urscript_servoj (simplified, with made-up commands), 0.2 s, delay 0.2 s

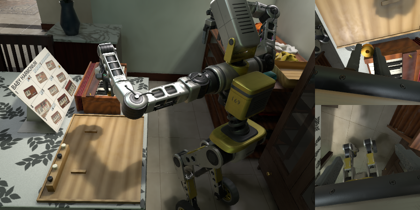R joints 140 40 -109 102 -50 97 -121, 370 -162 334, 0 0 -100, 0 -100 0, 110. L joints 97 94 -77 100 -86 109 129, 321 506 204, 0 -1 -100, 85 53 -1, 25. Torso joints 328. Base. Camera -540 835 824, 65 -46 -60, -54 -84 6
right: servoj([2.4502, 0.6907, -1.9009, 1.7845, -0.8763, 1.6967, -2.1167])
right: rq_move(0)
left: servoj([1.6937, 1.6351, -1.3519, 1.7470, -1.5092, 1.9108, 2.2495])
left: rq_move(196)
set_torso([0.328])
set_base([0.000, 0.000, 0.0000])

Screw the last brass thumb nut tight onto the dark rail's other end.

left: servoj([1.7794, 1.3250, -1.3965, 1.2837, -1.6273, 1.9467, 2.6550])
left: rq_move(254)
set_base([0.000, 0.000, 0.0001])
